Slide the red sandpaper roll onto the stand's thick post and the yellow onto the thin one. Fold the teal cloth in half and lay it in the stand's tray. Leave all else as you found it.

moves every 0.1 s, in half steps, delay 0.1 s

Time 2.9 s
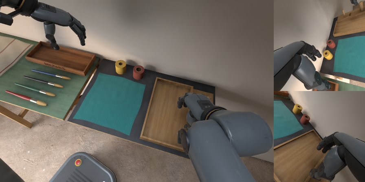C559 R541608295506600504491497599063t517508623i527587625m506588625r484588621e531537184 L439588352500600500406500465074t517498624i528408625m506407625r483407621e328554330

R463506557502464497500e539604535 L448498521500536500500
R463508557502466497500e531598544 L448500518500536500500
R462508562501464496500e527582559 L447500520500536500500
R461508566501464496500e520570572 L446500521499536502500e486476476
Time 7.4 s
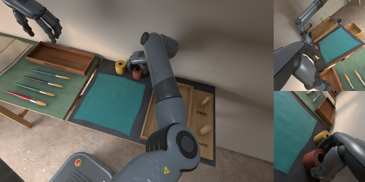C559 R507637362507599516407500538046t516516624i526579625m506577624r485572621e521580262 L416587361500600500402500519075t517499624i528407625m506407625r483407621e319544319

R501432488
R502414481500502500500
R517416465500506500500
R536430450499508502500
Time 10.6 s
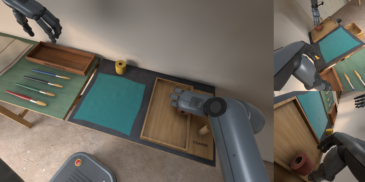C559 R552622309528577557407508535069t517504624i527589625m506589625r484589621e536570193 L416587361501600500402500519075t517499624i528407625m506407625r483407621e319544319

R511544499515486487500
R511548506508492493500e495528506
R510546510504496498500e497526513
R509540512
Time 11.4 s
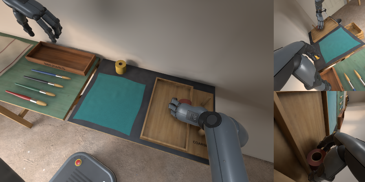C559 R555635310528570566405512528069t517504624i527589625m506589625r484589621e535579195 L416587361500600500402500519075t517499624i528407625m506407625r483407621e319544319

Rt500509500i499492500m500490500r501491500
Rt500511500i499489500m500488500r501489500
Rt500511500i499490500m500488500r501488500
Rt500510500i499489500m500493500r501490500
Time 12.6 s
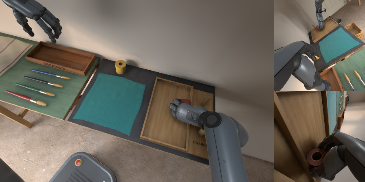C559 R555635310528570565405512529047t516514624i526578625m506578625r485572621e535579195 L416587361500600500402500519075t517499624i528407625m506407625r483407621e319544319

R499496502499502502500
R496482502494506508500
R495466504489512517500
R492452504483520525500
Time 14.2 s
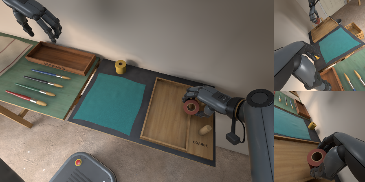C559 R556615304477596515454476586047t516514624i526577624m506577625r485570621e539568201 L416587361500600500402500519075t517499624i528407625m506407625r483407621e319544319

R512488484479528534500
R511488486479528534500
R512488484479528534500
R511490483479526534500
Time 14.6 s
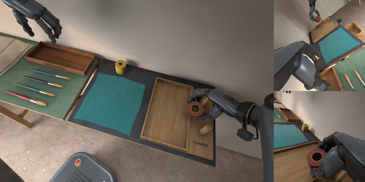C559 R557613301458590507476481595047t516514624i526577624m506577624r485570621e539567201 L416587361500600500402500519075t517499624i528407625m506407625r483407621e319544319

R511490483479526534500
R511490483480526532500e499490494
R509490485481524531500e499488494
R507492488486520525500e501488496
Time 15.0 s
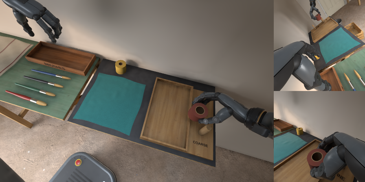C559 R559610297437577505500494600047t516514624i526577624m506577624r485570621e540565201 L416587361500600500402500519075t517499624i528407625m506407625r483407621e319544319

R503496492491512515500e500496497
R502498497495506506500e498500496
Rt503518498i499490499m500492499
hold
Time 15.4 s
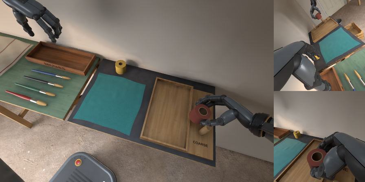C559 R560610296430571506508500600047t516514624i526577624m506577624r485570621e539565200 L416587361500600500402500519075t517499624i528407625m506407625r483407621e319544319

hold
R516502489
R534504479500500497500
R550508471499500494500
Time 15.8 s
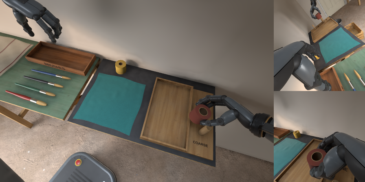C559 R562610294430571506508500600047t517514624i526578625m506577625r485570621e540565201 L416587361500600500402500519075t517499624i528407625m506407625r483407621e319544319

R556514467499500494500
R540524475498500496500
R520532488
R505532496
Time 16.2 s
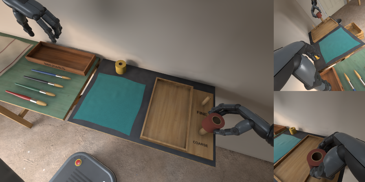C559 R572614288433574505508501600047t517514624i526578625m506577625r485570621e540568204 L416587361500600500402500519075t517499624i528407625m506407625r483407621e319544319

R500530500
R499538502
R500550500e499516512
R498556499
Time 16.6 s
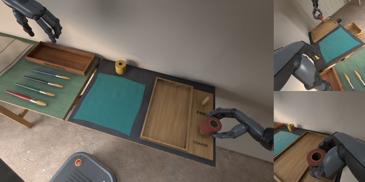C559 R572622288433574505508501600047t517514624i526578625m506577625r485570621e539571206 L416587361500600500402500519075t517499624i528407625m506407625r483407621e319544319

R499554502501500498500
R499542502
R498528499
R498514499t501518497m500493498
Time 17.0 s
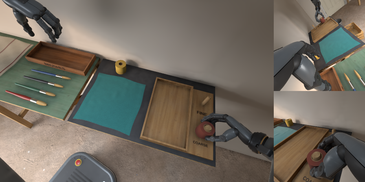C559 R572633288433574505508500600047t517514624i526577625m506577625r485570621e539576209 L416587361500600500402500519075t517499624i528407625m506407625r483407621e319544319

hold
hold
hold
Rt501509499i500495499m500496499
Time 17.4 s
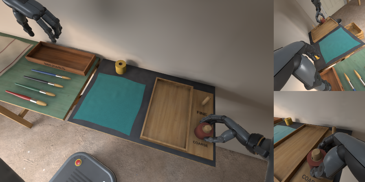C559 R572634288433574505508500600050t517512624i526578625m506578625r485570621e539576209 L416587361500600500402500519075t517499624i528407625m506407625r483407621e319544319

Rt501500500i500499500m500499500
Rt500499500i500501500m500501500r500501500
Rt500499500i500502500m500502500r500502500
Rt500499500i500503500m500503500r500503500
Rt500498500i500503500m500503500r500504500
Rt500493500i501508500m500508500r499512500
Rm500508500r499514500
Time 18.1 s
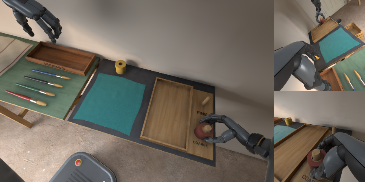C559 R572634288433574505508500600057t517509624i527583625m506582625r485576621e539576209 L416587361500600500402500519075t517499624i528407625m506407625r483407621e319544319

Rt500496500r499512500
hold
hold
hold
R500480500
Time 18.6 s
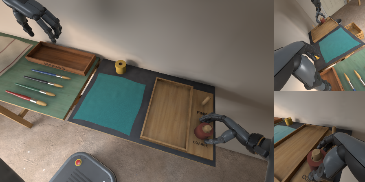C559 R572634288433574505508500600066t517505624i527588625m506588625r484588621e539576209 L416587361500600500402500519075t517499624i528407625m506407625r483407621e319544319

R500454500
R498426503501498498500
R489412507502494497500
R470424525505486491500e503464487
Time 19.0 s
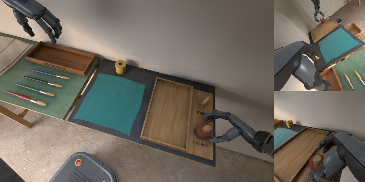C559 R572622289434575505507500600066t517505624i527588625m506588625r484588621e540570205 L416587361500600500402500519075t517499624i528407625m506407625r483407621e319544319

R450450542509478485500e504476498
R438474553512474481500e504490508
R437492555512472481500
R437498555512472481500
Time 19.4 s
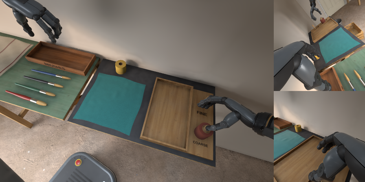C559 R561613298443582500490493599066t517505624i527588625m506588625r484588621e540567206 L416587361500600500402500519075t517499624i528407625m506407625r483407621e319544319

R436500554513472480500
R437500552513472480500
R437500552512472481500
R438498553512474481500
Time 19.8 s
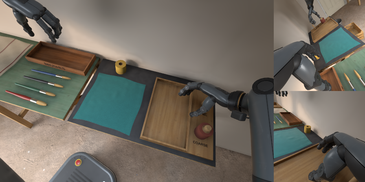C559 R548614309456590497467487594066t517505624i527588625m506588625r484588621e540570212 L416587361500600500402500519075t517499624i528407625m506407625r483407621e319544319

R438500553513474480500e500506536
R436500554513472480500e499504540
R435498551513472480500e498506542
R435500551513472480500e496510545
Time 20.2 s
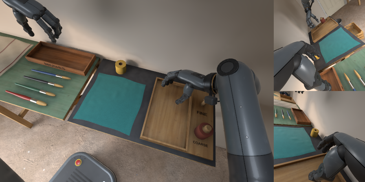C559 R534614321471596498446486583066t517505624i527588625m506588625r484588621e540572221 L416587361500600500402500519075t517499624i528407625m506407625r483407621e319544319

R438500551512472481500e493508548
R437500552512472481500
R437500552513472480500
R435500551513472480500
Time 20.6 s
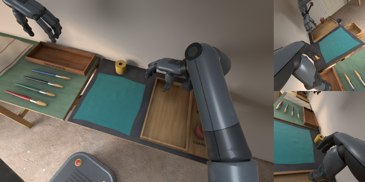C559 R521614333485599502428488568066t517505624i527588625m506588625r484588621e538574232 L416587361500600500402500519075t517499624i528407625m506407625r483407621e319544319

R435500551513472480500
R437500552513472480500
R437502552512474481500
R433508560511476483500e473494568
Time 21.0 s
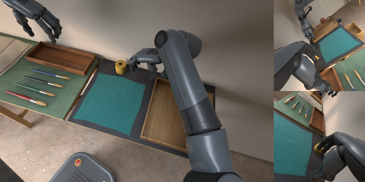C559 R505614346500599511412495548066t517505624i527588625m506588625r484588621e534574245 L416587361500600500402500519075t517499624i528407625m506407625r483407621e319544319

R432512569509480485500
R432518574506488489500
R439524572504494495500
R456522557
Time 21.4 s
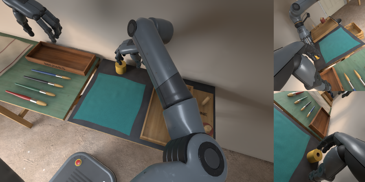C559 R493618360507599515408501539066t517505624i527588625m506588625r484588621e524574262 L416587361500600500402500519075t517499624i528407625m506407625r483407621e319544319

R472516539
R487508517
R496502505
hold
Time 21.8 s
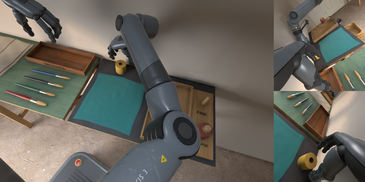C559 R487621367507599515408500538066t517505624i527588625m506588625r484588621e519574267 L416587361500600500402500519075t517499624i528407625m506407625r483407621e319544319

hold
R494516508
R487534513
R486550515
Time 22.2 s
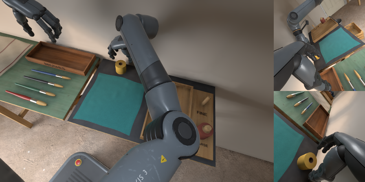C559 R486623369507599516408500538066t517505624i527588625m506588625r484588621e517576268 L416587361500600500402500519075t517499624i528407625m506407625r483407621e319544319

R490556513503502500500
R495554506
R499542502
R500522500
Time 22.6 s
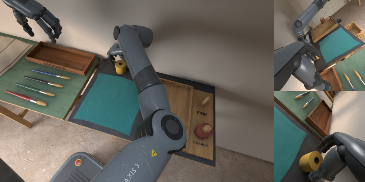C559 R484634371507598516408500539066t517505624i527588625m506588625r484588621e514580269 L416587361500600500402500519075t517499624i528407625m506407625r483407621e319544319

hold
hold
Rt500503500i500497500m500497500r500498500
Rt500508500i499491500m500492500r501492500
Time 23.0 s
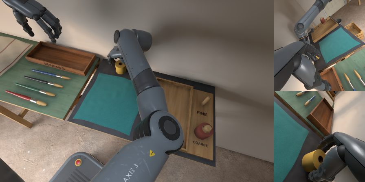C559 R484636371507598517408500539065t517506624i527587625m506588625r484588621e514581269 L416587361500600500402500519075t517499624i528407625m506407625r483407621e319544319

Rt500512500i499488500m500488500r501489500
Rt500511500i499488500m500488500r501489499
Rt500499500i500501500m500499500r501494499
Rt501503500i500499500
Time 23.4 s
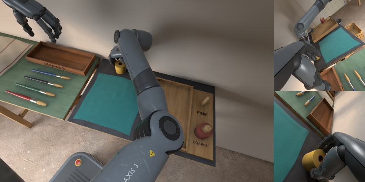C559 R484636371507598517408500539050t516512624i526579625m506578625r485575621e514581269 L416587361500600500402500519075t517499624i528407625m506407625r483407621e319544319

Rt501511499i500496499m500502499
Rt501515498i499492499m500498499
Rt501512498
Rt501515497i499487498m500494499r500496500
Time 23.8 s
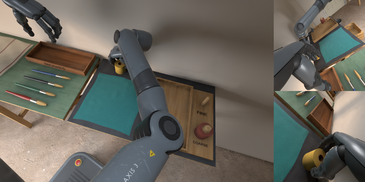C559 R484636371507598517408500539047t516516623i526579625m506579624r485575621e514581269 L416587361500600500402500519075t517499624i528407625m506407625r483407621e319544319

Rt502514498m500493499
Rm500494499
Rt502515498
R501496498
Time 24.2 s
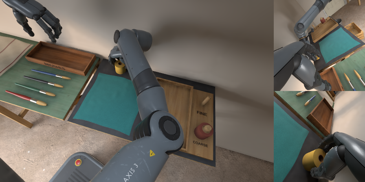C559 R484636371507598517408500539046t516515623i526578625m506577624r485571621e514581269 L416587361500600500402500519075t517499624i528407625m506407625r483407621e319544319

R500480497e508486499
R498458493
R501430488
R509414482
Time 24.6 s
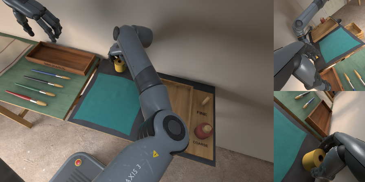C559 R484628369507598517408500539046t516515623i526578625m506577624r485571621e517577268 L416587361500600500402500519075t517499624i528407625m506407625r483407621e319544319

R531414473500504500500
R554432463497508500500
R574458456499512502500e546484450
R587482456499514502500e544490443
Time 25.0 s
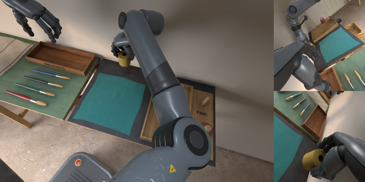C559 R495613362508598516410500544046t516515623i526578625m506577624r485571621e526572260 L415587361501600500402501519075t517499624i528407625m506407625r483407621e319544319

R593494455499514502500e538494444
R593494455500512500500
R591498454500512500500
R591496454497512500500
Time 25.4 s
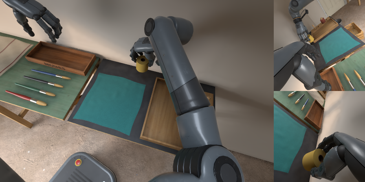C559 R518612351509598515416500554046t516515623i526578625m506577624r485571621e534571247 L416587361501600500402500519075t517499624i528407625m506407625r483407621e319544319

R593496455497514500500
R593496455500514500500
R593498455500514500500e517486455
R593498455500514500500
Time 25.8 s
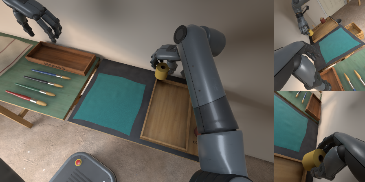C559 R539611341511598514422500562046t516515623i526578625m506577624r485571621e538570237 L416587361500600500402500519075t517499624i528407625m506407625r483407621e319544319

R593496455500512500500
R590496456498512499500
R590496456498514499500
R585498459499512502500
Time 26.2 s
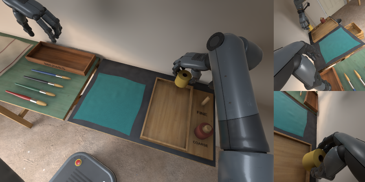C559 R556611332512598512428500569046t516515623i526578625m506577624r485571621e540568230 L416587361500600500402500519075t517499624i528407625m506407625r483407621e319544319

R566496467500510500500
R542498479
R523498490498504499500
hold
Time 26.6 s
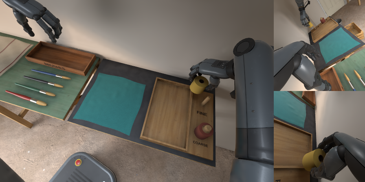C559 R567610327513599511431500573046t516515623i526578625m506577624r485571621e540567229 L416587361500600500402500519075t517499624i528407625m506407625r483407621e319544319

R499498502500500500500
hold
R502500497
R516500489
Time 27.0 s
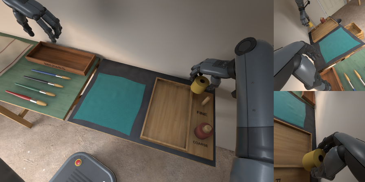C559 R567610327513599512431500573046t516515623i526578625m506577624r485571621e540567229 L416587361500600500402500519075t517499624i528407625m506407625r483407621e319544319

R535500481
R552502475
R560506471e500490513
R546518477e500494510
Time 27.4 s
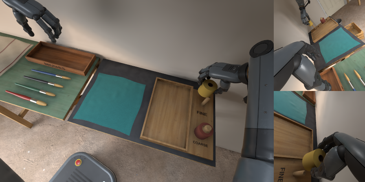C559 R578611322512599512431500573046t516515623i526578625m506577624r485571621e540566230 L416587361500600500402500519075t517499624i528407625m506407625r483407621e319544319

R523530487
R506532495
R501530498
R499538502
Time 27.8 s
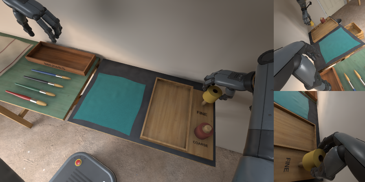C559 R581618320512599512431500573046t516515623i526578625m506577624r485571621e540568231 L416587361500600500402500519075t517499624i528407625m506407625r483407621e319544319

R499550502
R500554500
R500554500
R499542502
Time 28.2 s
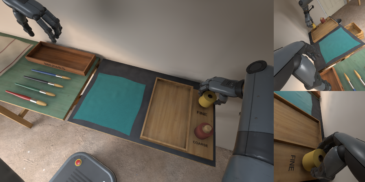C559 R581630320512599511431500573046t516515623i526578625m506577624r485571621e538573233 L416587361500600500402500519075t517499624i528407625m506407625r483407621e319544319

R499528502
R500514500
hold
hold
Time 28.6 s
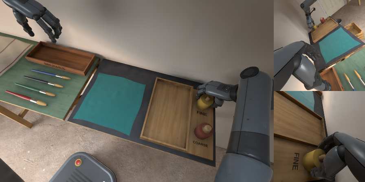C559 R581634320513599512431500573046t516515623i526578625m506577624r485571621e537574234 L416587361500600500402500519075t517499624i528407625m506407625r483407621e319544319

Rt502512499i499491499m500497500
Rt501504500i500497500m500499500
Rt500499500i500501500m500501500r500501500
Rt500499500i500501500r500502500
Rt500499500i500502500m500502500r500503500
Rt500498500i500502500m500503500r500503500
Rt500495500i501506500m500506500r499507500
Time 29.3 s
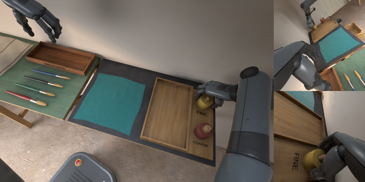C559 R581634320513599511431500573052t516512624i527581625m506580624r485575621e537574234 L416587361500600500402500519075t517499624i528407625m506407625r483407621e319544319

Rt500492500i501508500m500509500r499514500
Rt500494500
hold
hold
